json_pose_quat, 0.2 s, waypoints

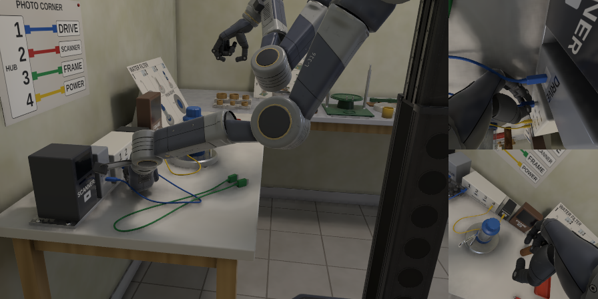R 393 -281 309, 0 0 -100, 100 0 0, 17, tips 17 24 106, 17 70 107, 6 44 74, -10 40 66, -21 39 60. L 633 14 48, 58 -81 -4, 13 5 99, 5, tips 14 -36 124, 24 -54 126, 7 -57 125, -10 -43 56, -22 -42 51. Base. Camera 258 886 433, 12 -93 -33, -99 -13 2
{"right": {"position": [0.393, -0.281, 0.309], "rotation": [0.001, -0.708, -0.707, 0.000], "gripper": 0.017, "thumb": [0.017, 0.024, 0.106], "index": [0.017, 0.070, 0.107], "middle": [0.006, 0.044, 0.074], "ring": [-0.010, 0.040, 0.066], "little": [-0.021, 0.039, 0.060]}, "left": {"position": [0.633, 0.014, 0.048], "rotation": [0.673, 0.670, 0.267, 0.166], "gripper": 0.005, "thumb": [0.014, -0.036, 0.124], "index": [0.024, -0.054, 0.126], "middle": [0.007, -0.057, 0.125], "ring": [-0.010, -0.043, 0.056], "little": [-0.022, -0.042, 0.051]}, "base": [0.000, 0.000, 0.000]}

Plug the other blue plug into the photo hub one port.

{"right": {"rotation": [0.001, -0.708, -0.707, 0.001], "thumb": [0.017, 0.024, 0.107], "index": [0.017, 0.069, 0.107], "ring": [-0.009, 0.040, 0.066], "little": [-0.022, 0.039, 0.060]}, "left": {"position": [0.639, 0.015, 0.051], "rotation": [0.673, 0.670, 0.267, 0.167], "gripper": 0.000, "thumb": [0.019, -0.053, 0.118], "index": [0.021, -0.043, 0.121], "middle": [0.006, -0.051, 0.122], "ring": [-0.010, -0.043, 0.055], "little": [-0.021, -0.041, 0.052]}}
